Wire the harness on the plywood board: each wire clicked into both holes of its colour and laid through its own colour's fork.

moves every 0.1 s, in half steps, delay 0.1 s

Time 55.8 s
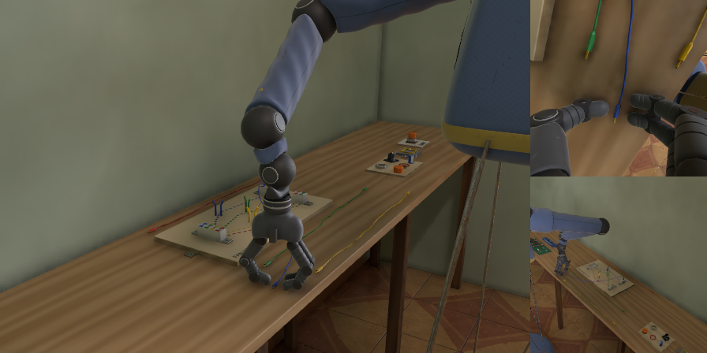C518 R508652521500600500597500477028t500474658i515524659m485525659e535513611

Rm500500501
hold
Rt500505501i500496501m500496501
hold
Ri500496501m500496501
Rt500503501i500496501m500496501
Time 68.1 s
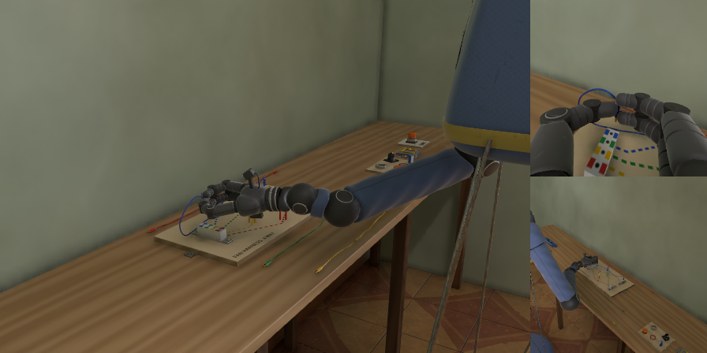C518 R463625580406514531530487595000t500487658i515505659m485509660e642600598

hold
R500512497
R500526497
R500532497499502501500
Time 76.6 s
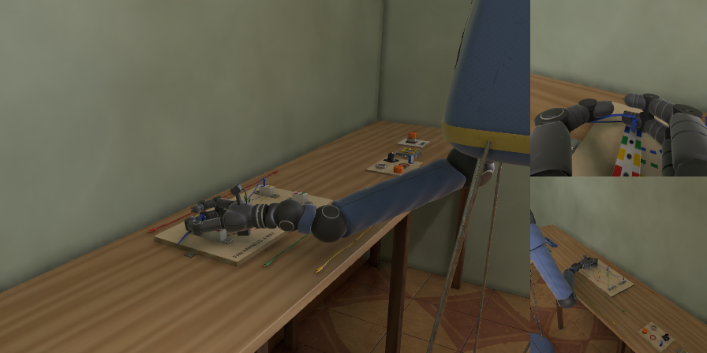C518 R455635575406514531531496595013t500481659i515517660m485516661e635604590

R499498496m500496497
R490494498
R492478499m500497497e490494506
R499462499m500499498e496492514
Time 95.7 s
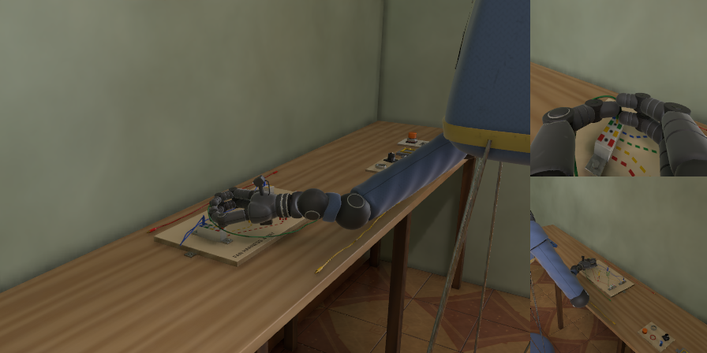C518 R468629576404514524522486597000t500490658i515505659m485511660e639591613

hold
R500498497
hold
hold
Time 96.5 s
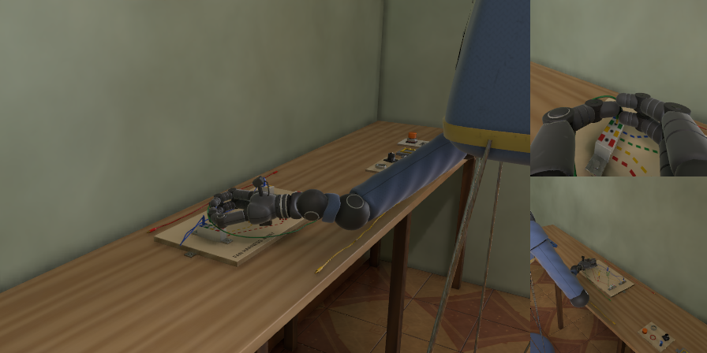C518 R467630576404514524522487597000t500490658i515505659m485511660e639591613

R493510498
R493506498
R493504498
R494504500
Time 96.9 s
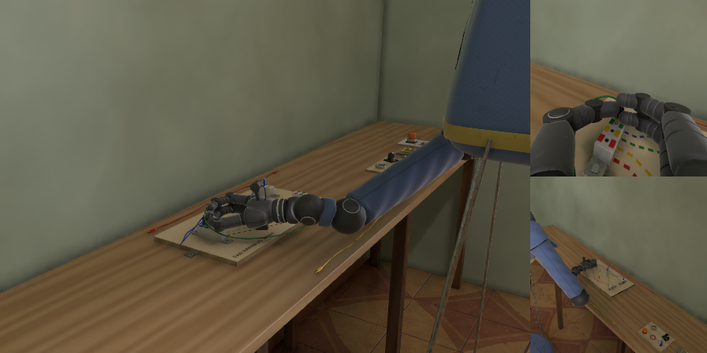C518 R465633576404513523522488597000t500490658i515505659m485511660e637591612

R496504501
R499504499
R502504496
R507504496
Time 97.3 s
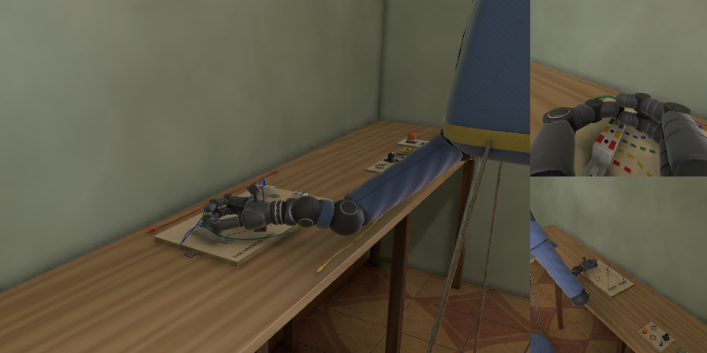C518 R464634577404513523522488597000t500490658i515505659m485511660e636592611

R513506497
R511506498
R506508498
hold
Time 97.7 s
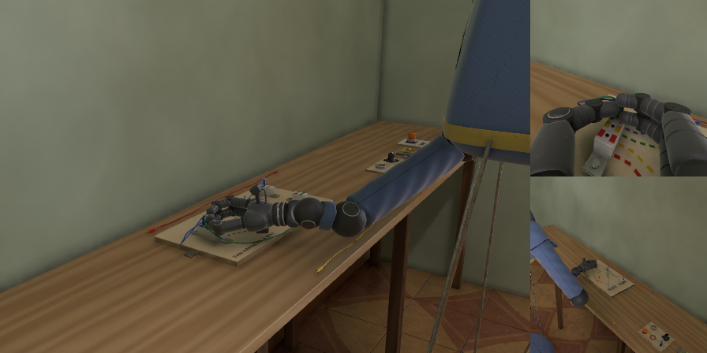C518 R466635577404513523522488597000t500490659i515505659m485511661e637592611

Rm500495497
hold
hold
R504502499t500508495i500495498m500492496
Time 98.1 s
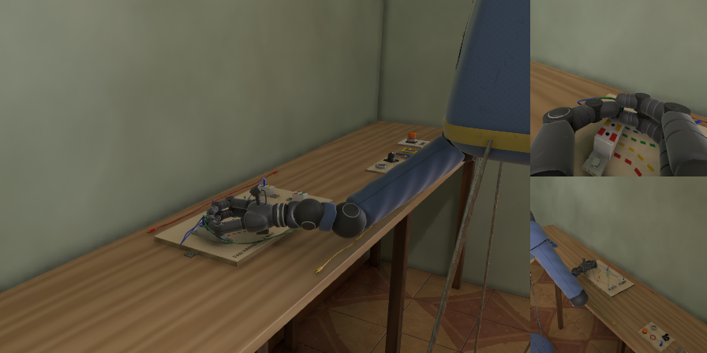C518 R466635577404513523522488597000t500490659i515505658m485512661e637592611

R503504497t500512492i500492496m500488494
R503508497t500514491i500491495m500487493
R503510497
R504512499i500492495
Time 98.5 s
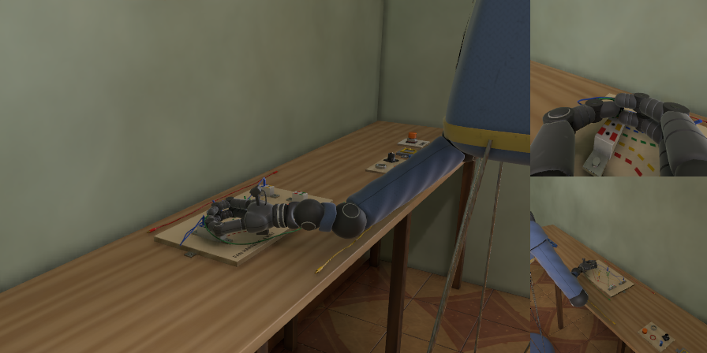C518 R466636577404513523522488597000t500490659i515504658m485511661e637592611

R504514499t500514490i500491495m500486492
R504514499
hold
hold
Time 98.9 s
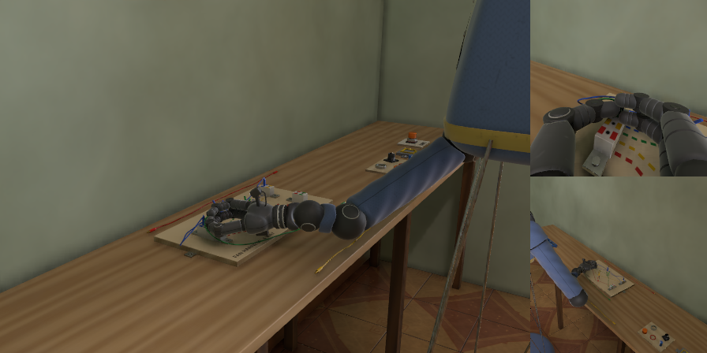C518 R466636577404513523522488597000t500490659i515503658m485511661e637592610

R504506499t500512491i500493496m500488493
R506502498t500504495i500501499m500495496
Rt500495499i500510501m500503498
R507500496499500499500t500491500i500513502m500506499
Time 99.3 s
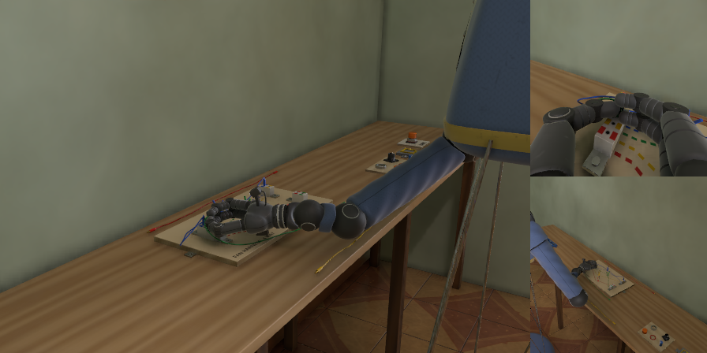C518 R466636577404513523522488597000t500490659i515504658m485511661e637592610

R525492492496500501500t500491501i500514503m500507500e516494509
R536480489491502502500t500495501i500510502m500505500e526494512
R523458490490502504500i500503500m500502500e521492511
R498444491490502504500m500499500e504492510
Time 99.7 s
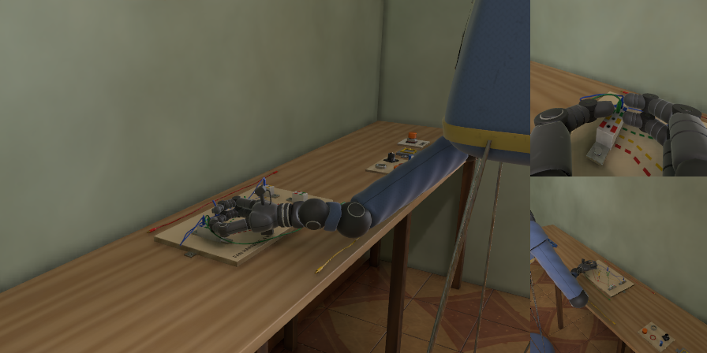C518 R470635576404514524522491597014t500481659i515518660m485518660e641592612

R469458495i500498500m500499500
R452484494497500500500
R453496483i500499500
R468500470
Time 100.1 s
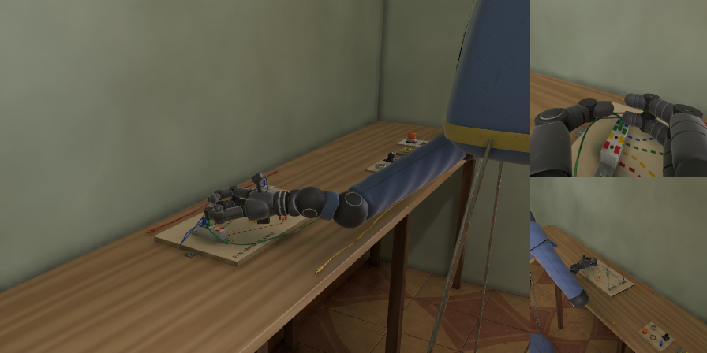C518 R465627575404514524523496597014t500481659i515517660m485517660e637591612

R486498475
hold
hold
hold
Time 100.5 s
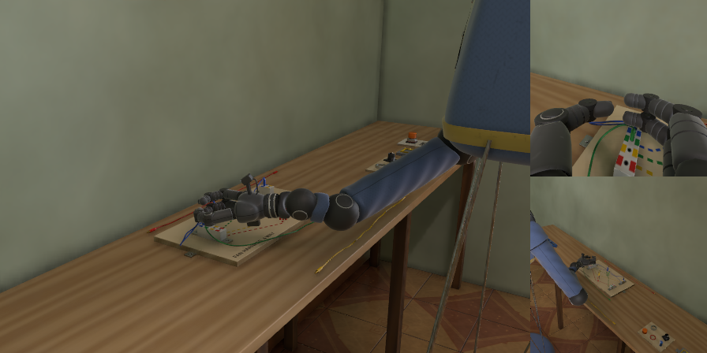C518 R460627571404514524523496597014t500481659i515517660m485517660e634593608

Rm500499500
hold
R504500499e500496506
R509504498e502496506
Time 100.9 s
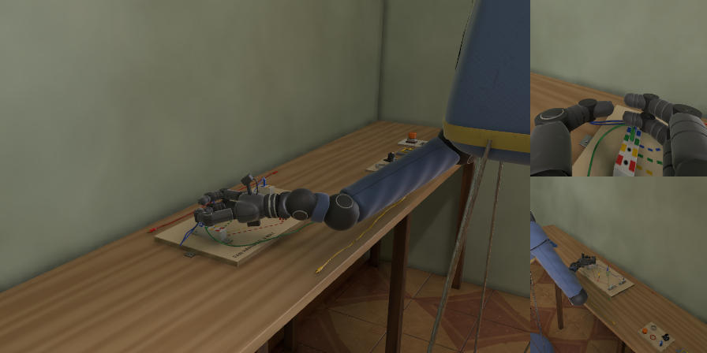C518 R461628571404514523523496597013t500481659i515517660m485517660e634593608

R506506498e503498503
R503508497e501502499
R501508499e501502499
R501510499e501502499
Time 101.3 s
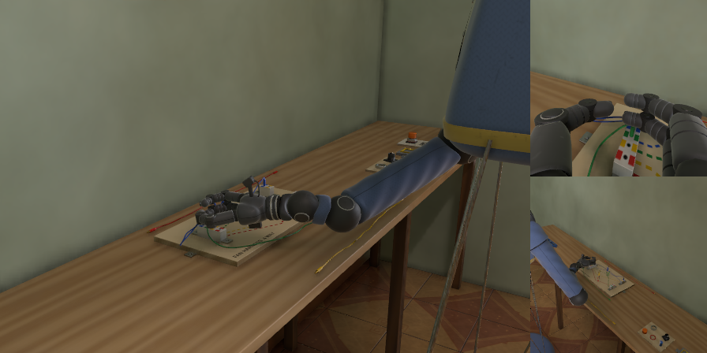C518 R461629571404514523523496597013t500481659i515517660m485516660e634593609

R504514499e501502499
R504518499m500501501e502502496
R504520499e502502496
R504524499
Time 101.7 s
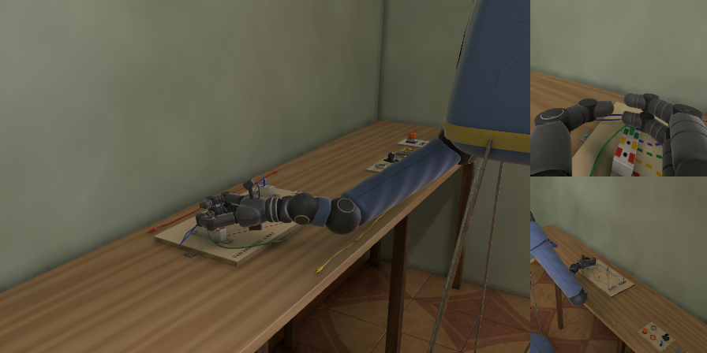C518 R462630571404514523523496597013t500481659i515517660m485516660e634593608

R504526499m500502501
hold
hold
R506506500t500493500i500508500m500511501
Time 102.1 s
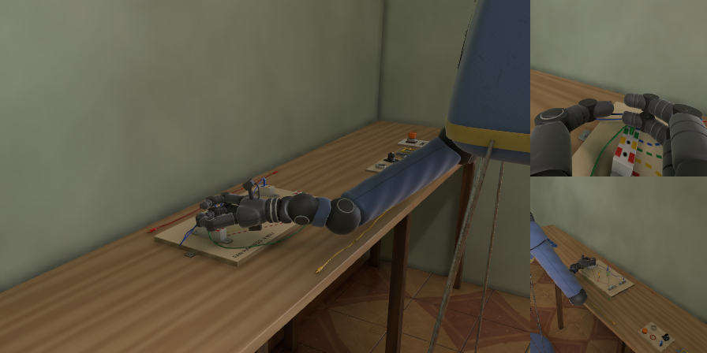C518 R461631571404514524523495597013t500481659i515517660m485516660e633593608

R510488499m500512501
R534474496m500513501e532494515
R565464495499500501500m500511501e552484529
R587446508504494496500m500504501e571458560
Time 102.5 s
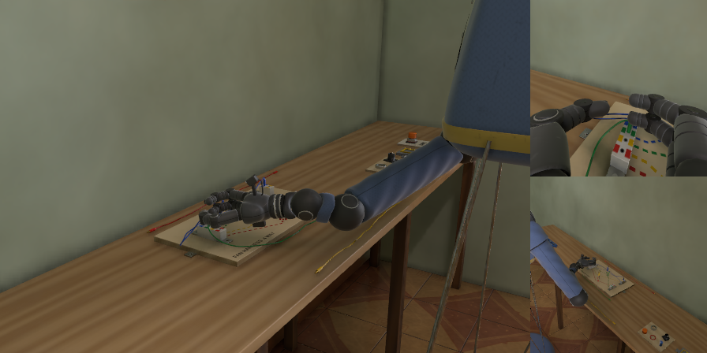C518 R466628571404515523523496597028t500475659i515524660m485527660e636593610

R592432531511488488500m500497500e586434584
R589430546514484482500m500495500e593416596
R586440552514482480500e590400602
R580454557515480478500e582384604
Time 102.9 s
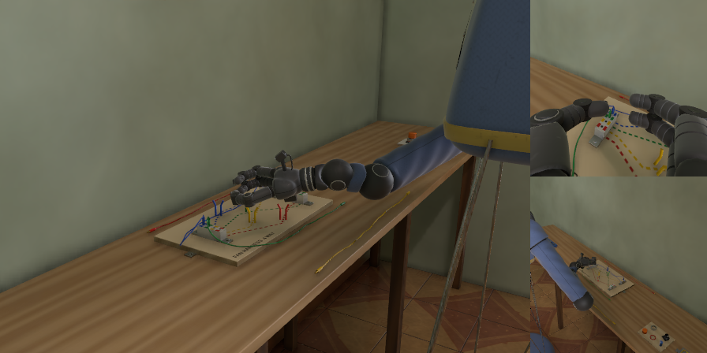C518 R485616578404523517514487598029t500474659i515525660m485526660e653582625

R575470564517480477500e575372602
R574484568517478474500e571364595
R575490575517476471500e568354589
R577494578519474467500e563350578
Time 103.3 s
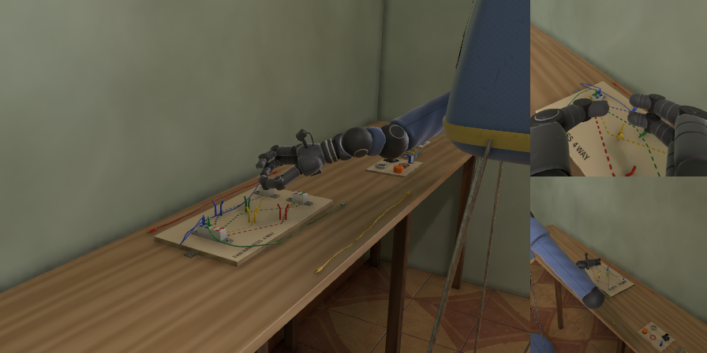C518 R501611592408538507497474597028t500474659i515525660m485525660e668557644

R581496586521470463500e558346569
R585498590522466459500e552350556
R586500595524466455500e543364545
R588498596524464452500
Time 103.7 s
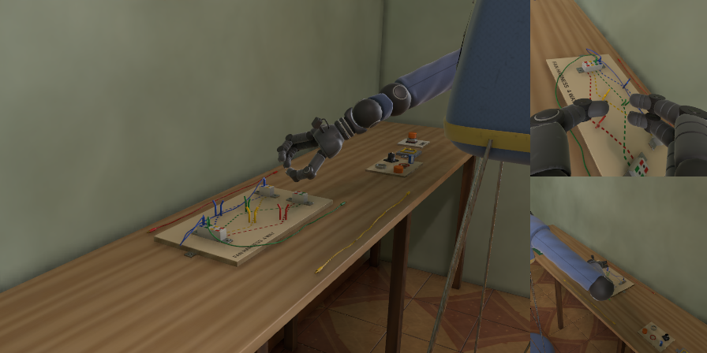C518 R518611610420560497469464588028t500474659i515525660m485525660e680528658

R588500596523464450500
R588500596522466449500
R586502595520466450500
R586502594520466450500
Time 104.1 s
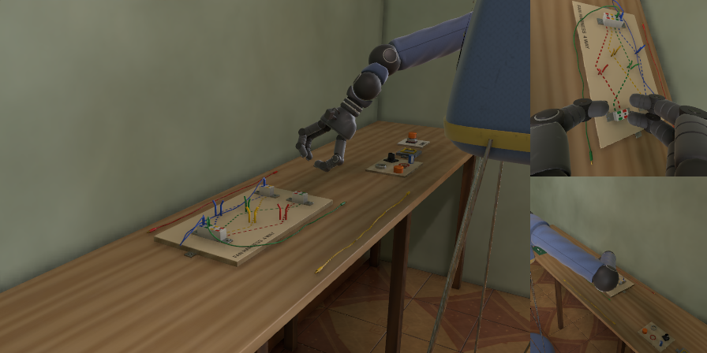C518 R537613629445583492438466571028t500474659i515525660m485525660e685509663

R585504593520466453500e468472515
R585506593518468454500
R585506593517470459500
R585506590514474461500
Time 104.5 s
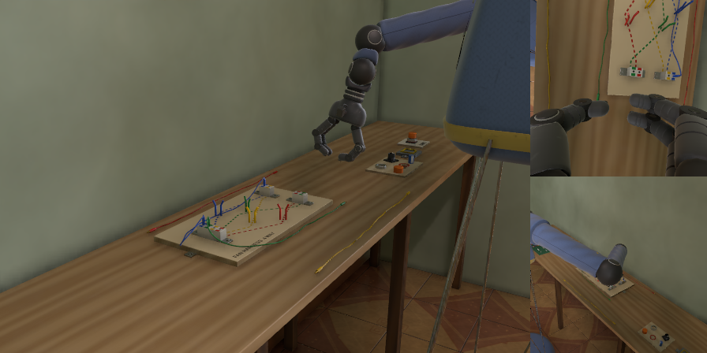C518 R556615649475597493415481550028t500474659i515525660m485525660e681503665

R583506587513478467500
R577508581510480472500
R560504565508484479500
R543502545506490486500
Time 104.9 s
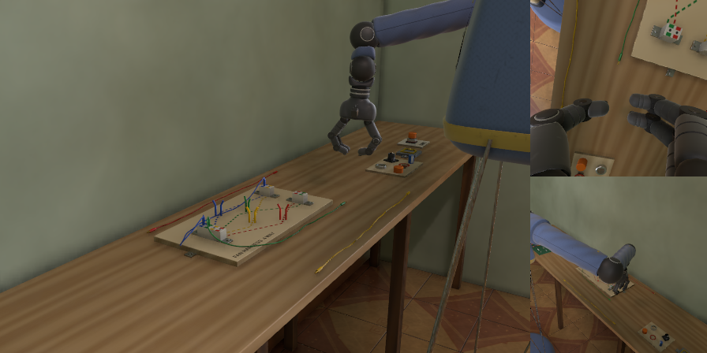C518 R573617667495600498406496535028t500474659i515525660m485525660e680501666

R521500521
R508498506
hold
hold
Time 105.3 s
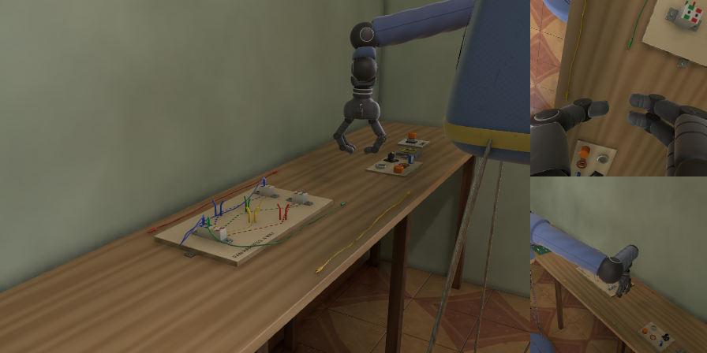C518 R577617671499600500405499532028t500474659i515525660m485525660e680500666

R485510474500498500500t500502500i500496500m500496500e481506503
R466522447500494500500t500504500i500495500m500495500
R449532425501492499500
R444534419501492499500t500500499i500499499m500499499
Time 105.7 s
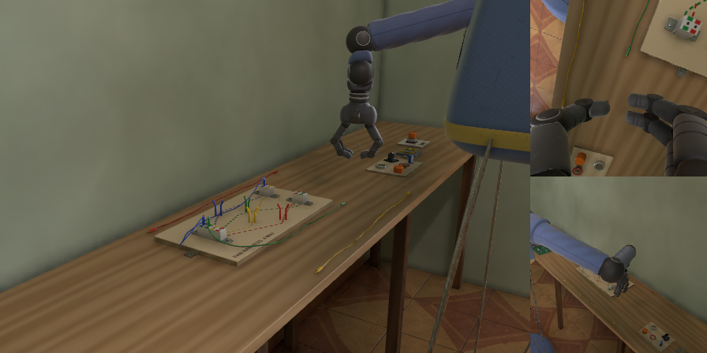C518 R572621665500600500404500529022t500477659i515521660m485521660e676502667

R452530428500492500500t500504497i500496498m500495498
R466522447t500500499i500498499m500498499
R485510471t500505498i500495498m500495498
Rt500500502i500501501m500502501
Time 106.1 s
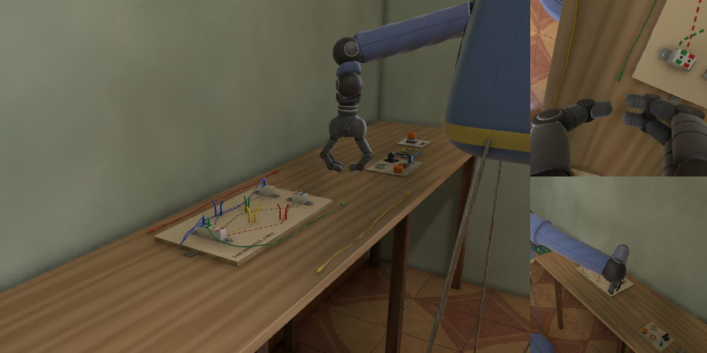C518 R563627652500600500403500525017t500479657i515518659m485518659e665510667

Rm500502501
hold
hold
hold
hold
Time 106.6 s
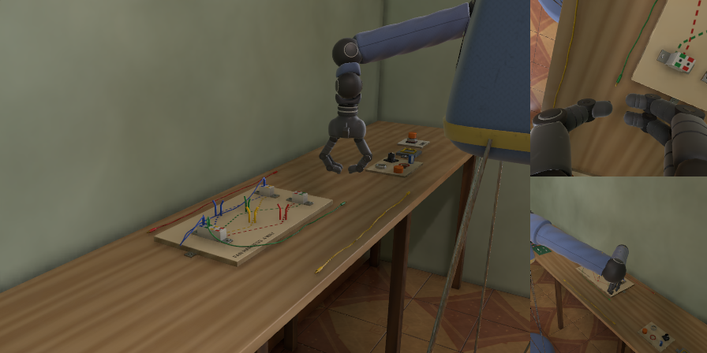C518 R563627651500600500403500525018t500479659i515519660m485519660e664510667

R499496499
hold
R500496497
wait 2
R500500494500476500500t500495500i500505500m500505500
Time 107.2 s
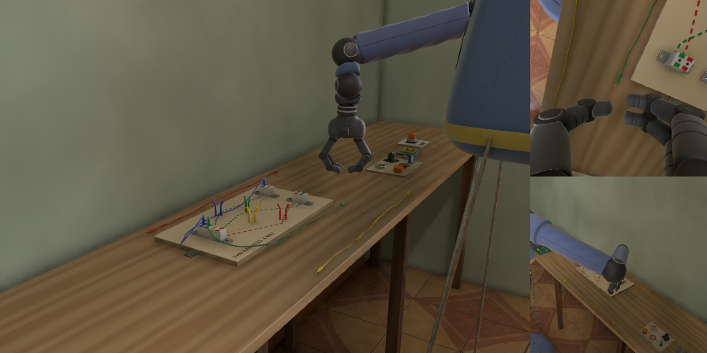C518 R563627651500600500403500525018t500479659i515519660m485519660e664510667

R499502493500450500500
R496506490500426500500e491496502
R495508488500412500500e493492504
R497510487501404501500
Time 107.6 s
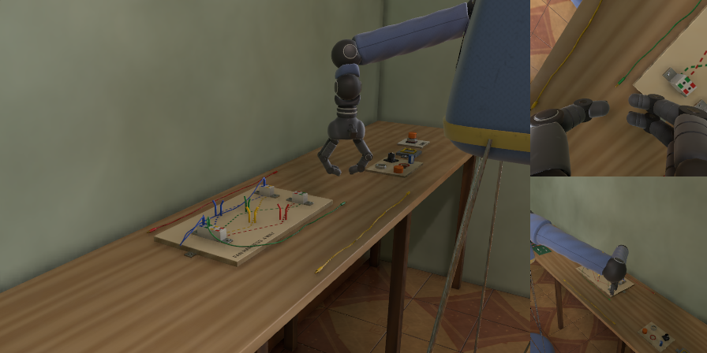C518 R562629650500600500401500485027t500475659i515524660m485524660e663510667

R497510487501402501500
R497508487500402500500
R495508488500404500500
R495510488500402500500
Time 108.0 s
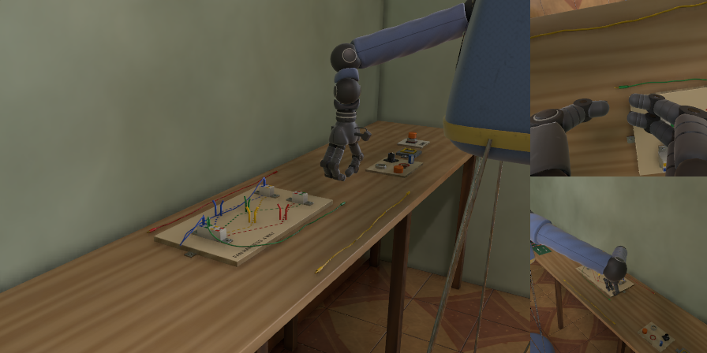C518 R561631648500600500435500424027t500475659i515524660m485524660e662510668

R498510489501402501500e489494502
R498508489501402501500
R498508489501404501500
R497510487500402500500
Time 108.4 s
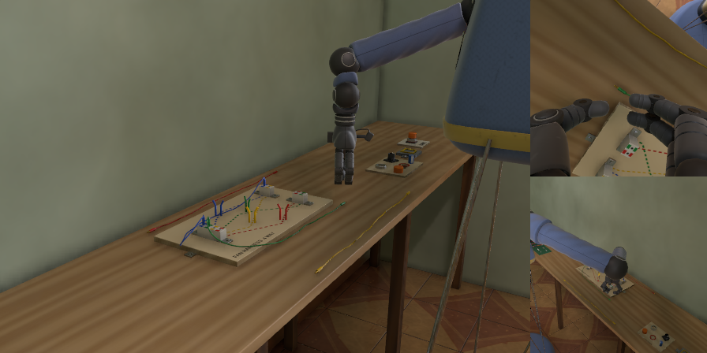C518 R560634646500600500500500400027t500475659i515524660m485524660e659509668

R498510489501402499500
R495508488500404500500
R495510488500404500500e489496502
R497510487501402501500e489494502
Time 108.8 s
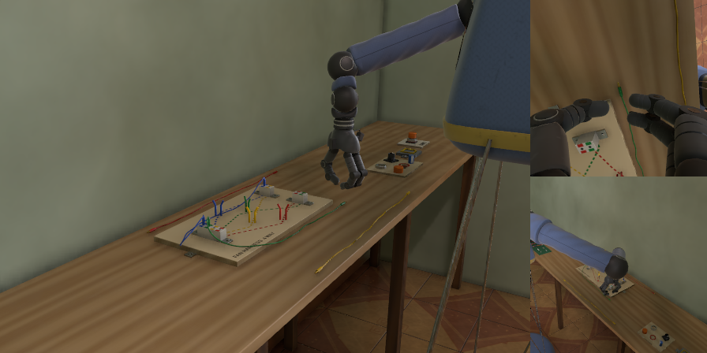C518 R560637644500600500565500424027t500475659i515524660m485524660e657510668

R495508488501402501500
R498508489500402500500
R498510489500402500500
R498510489500402500500
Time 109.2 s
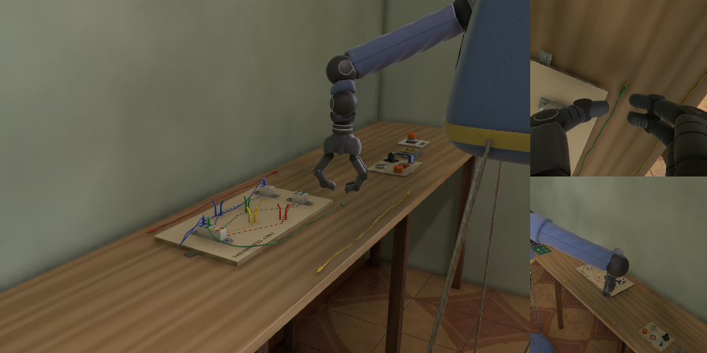C518 R559639642500600500599500486027t500475659i515524660m485524660e654509668

R495510488501404501500e489494502
R496510490501404501500
R496512490500406500500
R498520489500420500500
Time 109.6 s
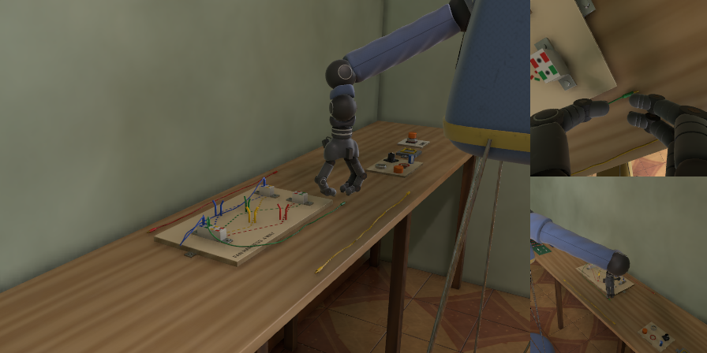C518 R558642641500600500585500553027t500475659i515524660m485524660e651509669

R496526490500442500500
R501538492500468500500
R500542494
R502528496
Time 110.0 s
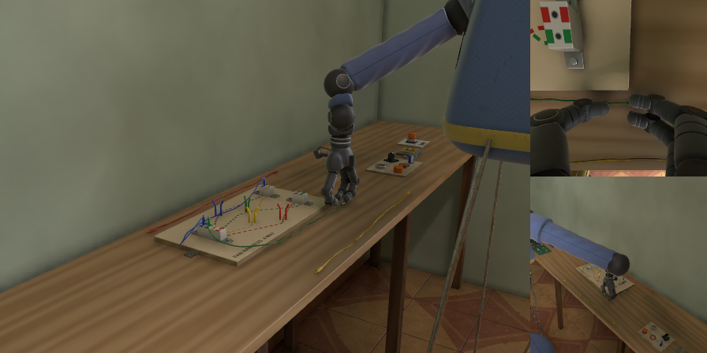C518 R558649639501600500560500580027t500475659i515524660m485524660e648511668

R502508496
R516502488
R528502478t500498501
R539500471t500498502
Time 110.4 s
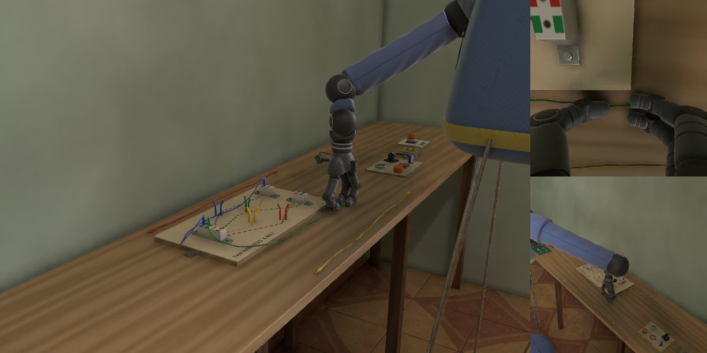C518 R559652638500600500560500580026t500476657i515524660m485524660e648513668

R539500471t500497502
R527500479t500497503
R512500489
hold
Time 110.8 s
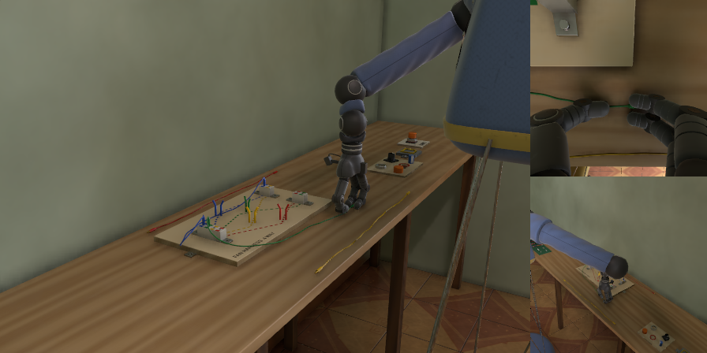C518 R565652634500600500560500580027t500475658i515524660m485524660e653513668

hold
R502466496t500497503e505480506
R503434497500502500500e515466508
R505424503500518500500t500499501e522464507
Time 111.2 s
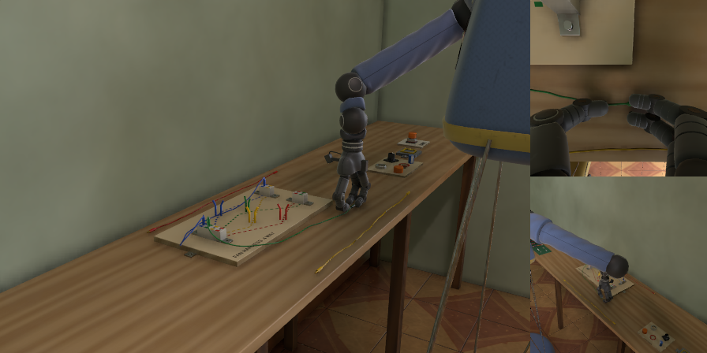C518 R565648634500600500561500580029t500473660i515524660m485524660e654511668

R509438508501538499500t500501499
R507458507501564499500t500502498
R504476507500586500500
R504486504499596499500
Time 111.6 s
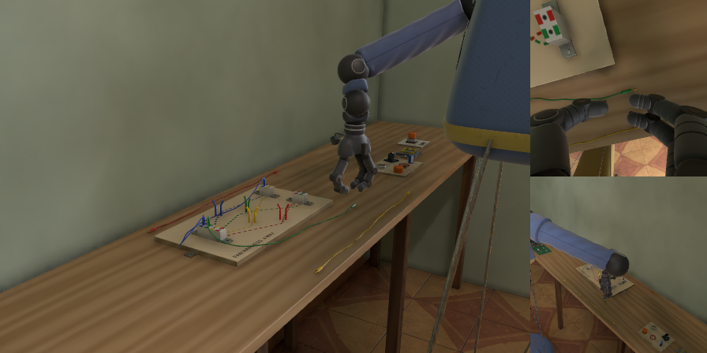C518 R566637636500600500584500554028t500473659i515524660m485524660e658506669

R504488504499598499500
R505488503500598500500e511500498
R505488503500598500500e510494499
R504488504500598500500
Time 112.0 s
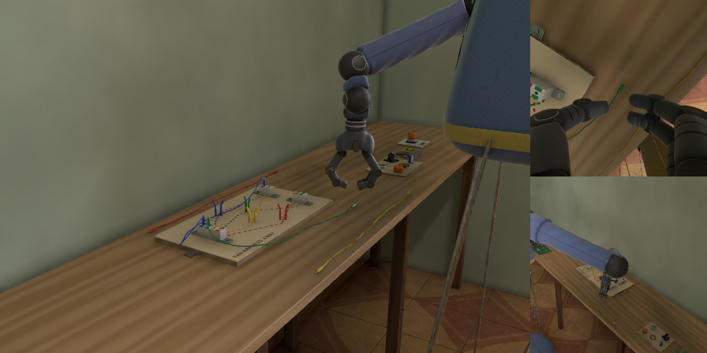C518 R567635637500600500599500486028t500474659i515524660m485524660e661506669

R505488506500598500500
R505490506500598500500
R505490506500598500500
R507490505500598497500
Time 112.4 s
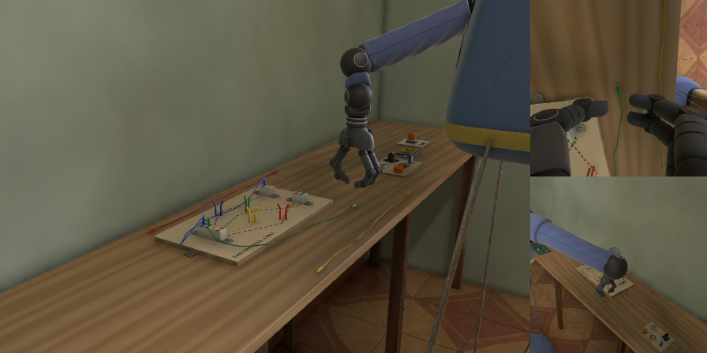C518 R568633639499600500565500424028t500474659i515524660m485524660e663506668

R505488506500598497500e508498501
R505490506500598500500e510496499
R507490507500598500500e514498498
R505490506500598500500e514500498
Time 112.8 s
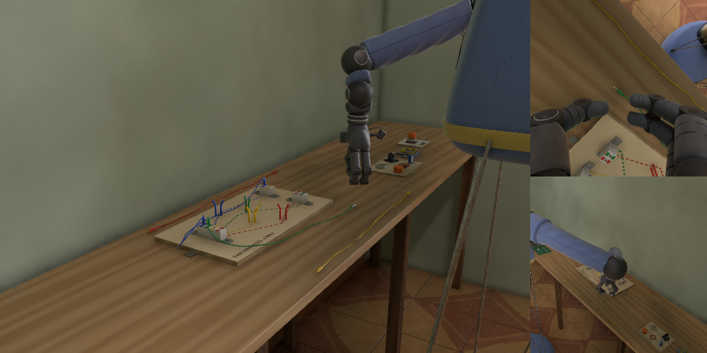C518 R569632641500600500499500400028t500474659i515524660m485524660e665506668

R505490506500598500500e511500498
R507490505500598500500e511500498
R507490505500598500500
R507490507500598500500
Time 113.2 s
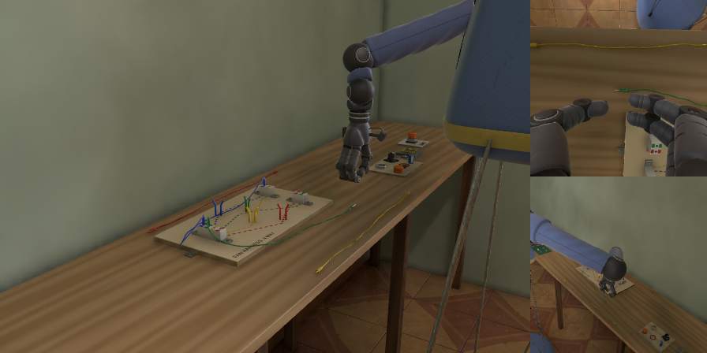C518 R570630642500600500434500425028t500474659i515524660m485524660e667506668

R507490507500598500500
R505490506500598500500
R504490504500596500500e507496499
R504490504500586500500
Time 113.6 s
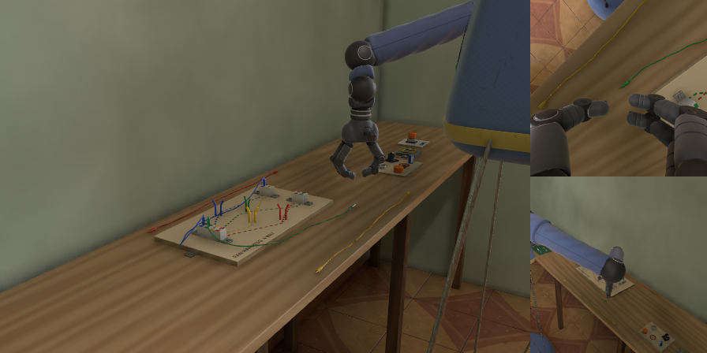C518 R572629644500600500401500486028t500474659i515524660m485524660e670506667

R504492504500574500500
R504494502500558500500
R504494502500542500500
R503496500500522500500
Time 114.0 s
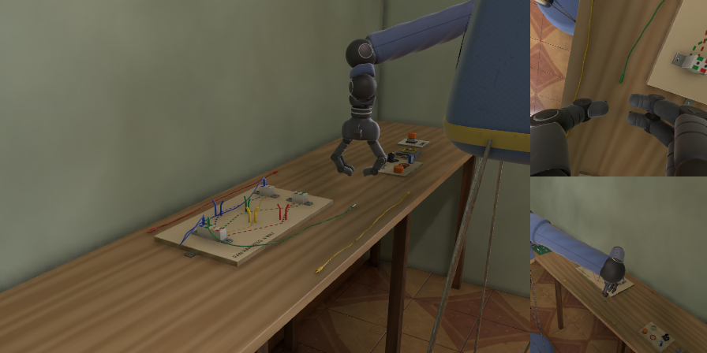C518 R572627646500600500407500536028t500474659i515524660m485524660e671506667

hold
hold
hold
R491524481500496500500t500505500i500496500m500496500
R481552466500492500500
